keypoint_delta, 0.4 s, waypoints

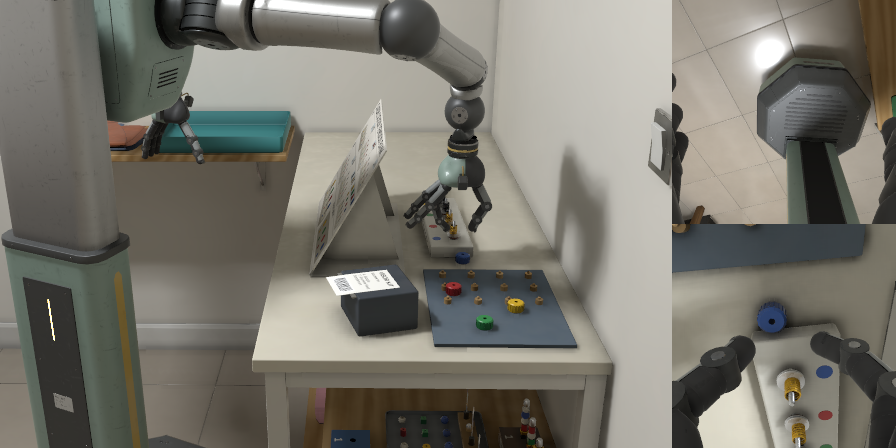R 243 630 1574, 0 100 0, -100 0 4, 36, tips 0 -28 145, 23 99 132, 0 25 146, -23 102 129. L -408 609 2006, 0 100 0, 90 0 -44, 126, tips 0 76 145, 23 -74 147, 0 -74 147, -23 -74 147. Base. Camera 721, 0 37 93, 100 1 0

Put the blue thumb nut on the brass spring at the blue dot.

R512540513505501503496501497t500499500i500503497m500501500r500501499 L500500500 B500500500
